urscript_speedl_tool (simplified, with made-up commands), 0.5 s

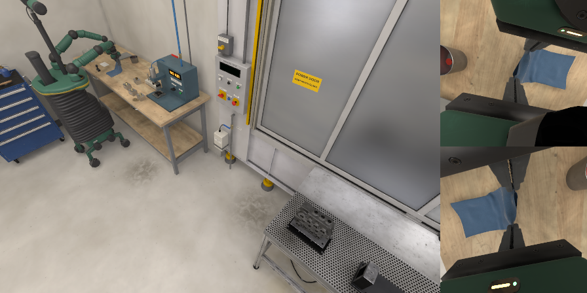R -1251 1244 2617, 3 99 12, 62 -12 78, 4. L -1317 1224 2691, 16 99 3, -62 12 -78, 2. Base. Camera 1442, -1 72 69, 100 1 0

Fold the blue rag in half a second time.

right: speedl(in_tool([-0.004, -0.155, -0.020, -0.36, 0.00, -0.01]), a=5)
right: rq_move(243)
left: speedl(in_tool([0.009, 0.196, -0.026, 0.33, 0.00, 0.03]), a=5)
left: rq_move(255)
set_base([0.000, 0.000, 0.000])
